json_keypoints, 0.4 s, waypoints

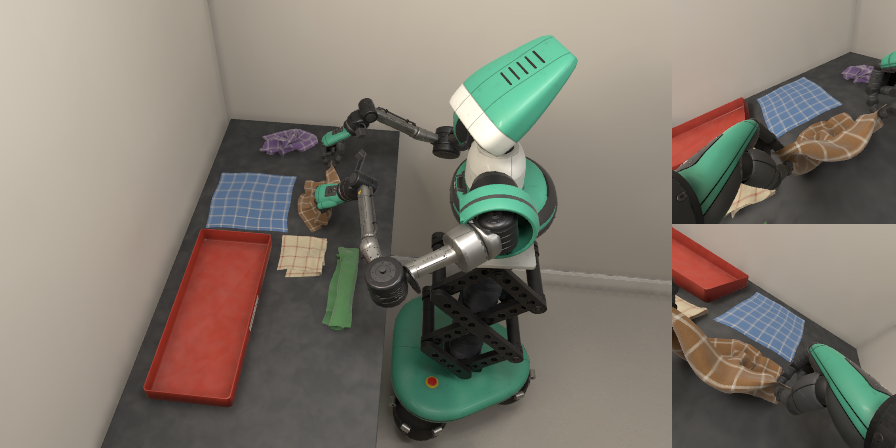R 493 -237 947, 3 18 -98, 100 6 4, 0, tips 15 40 123, 17 55 124, 7 45 63, -11 43 56, -22 42 51. L 476 -40 963, 1 -33 -94, -100 3 -2, 0, tips 16 -42 122, 16 -55 124, 7 -45 63, -10 -43 56, -22 -42 51. Base. Camera 300 1195 2229, 8 -67 -74, -99 -12 0
{"right": {"points": [490.0, -258.8, 1065.2, 483.3, -237.5, 946.9, 503.3, -236.4, 947.7], "thumb": [15.2, 39.8, 123.0], "index": [16.9, 55.0, 124.2], "middle": [7.0, 44.8, 63.0], "ring": [-10.5, 42.7, 56.2], "little": [-22.2, 41.6, 51.3]}, "left": {"points": [474.8, -0.1, 1076.1, 466.1, -39.2, 962.6, 486.1, -39.9, 963.0], "thumb": [15.8, -42.3, 122.5], "index": [16.5, -54.7, 123.6], "middle": [6.6, -44.8, 62.7], "ring": [-10.0, -42.5, 55.8], "little": [-21.9, -41.7, 50.6]}, "base": [0.0, 0.0, 0.000]}

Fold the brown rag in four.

{"right": {"points": [490.3, -261.1, 1063.8, 483.6, -239.8, 945.5, 503.5, -238.7, 946.2], "thumb": [16.7, 50.0, 120.0], "index": [18.4, 44.5, 120.1], "middle": [6.9, 44.8, 63.5], "ring": [-10.7, 42.9, 55.9], "little": [-21.4, 42.0, 51.6]}, "left": {"points": [476.3, -3.0, 1075.8, 467.7, -42.1, 962.2, 487.6, -42.7, 962.7], "thumb": [16.3, -49.5, 120.0], "index": [17.5, -46.5, 120.5], "middle": [6.6, -44.6, 62.9], "ring": [-10.1, -42.7, 55.6], "little": [-21.5, -41.7, 50.5]}, "base": [-0.7, 1.6, -0.001]}
